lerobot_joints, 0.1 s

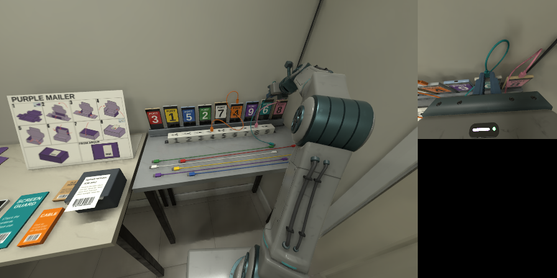R joints 26 23 2 72 35 43 -48, 720 -200 194, 78 10 -62, 12 -99 0, 11. Torso joints 219. Head -2 38. Camera 10 147 464, 79 -3 -61, -3 -100 0
{"j1.pos": 26.1, "j2.pos": 22.7, "j3.pos": 2.3, "j4.pos": 72.4, "j5.pos": 35.3, "j6.pos": 43.2, "j7.pos": -48.5, "grip.pos": 10, "t1.pos": 219.1, "pan.pos": -1.9, "tilt.pos": 37.8}

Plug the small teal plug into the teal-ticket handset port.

{"j1.pos": 26.2, "j2.pos": 22.7, "j3.pos": 2.4, "j4.pos": 72.7, "j5.pos": 35.5, "j6.pos": 42.9, "j7.pos": -48.8, "grip.pos": 0, "t1.pos": 219.1, "pan.pos": -1.9, "tilt.pos": 37.8}
